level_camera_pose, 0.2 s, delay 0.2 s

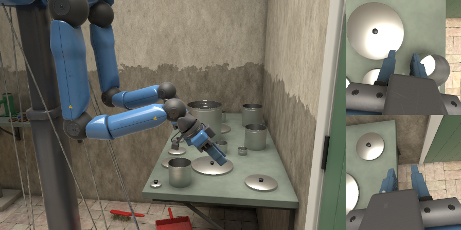R 147 413 898, 67 74 -4, -6 0 -100, 30. L 65 436 1125, 43 89 -17, -37 0 -93, 30. Base. Camera 584, -1 28 96, 100 3 0
R537603474567574496494500400030 L516609531543589483463500407030 B500500500

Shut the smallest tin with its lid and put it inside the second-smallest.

R537603475567574496494500400030 B486508415
